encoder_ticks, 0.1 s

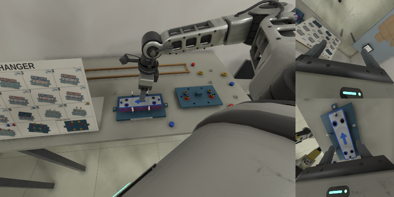R joints 85 64 -99 119 -99 69 2, 391 -227 936, 10 14 -98, 81 -59 -1, 68. L joints -22 141 39 63 132 -113 10, 411 368 1352, 0 0 -100, 0 100 0, 110. Torso joints 463. Base. Head -36 52. Camera 101 -44 1329, 50 -36 -79, -59 -81 0
3010,2774,921,3402,921,2834,2074,68,1803,3657,2490,2768,3550,759,2161,110,463,0,0,2048,1637,2641

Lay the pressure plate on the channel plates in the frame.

3014,2829,931,3442,897,2861,2247,40,1803,3658,2490,2769,3551,759,2161,110,463,0,0,2048,1638,2640
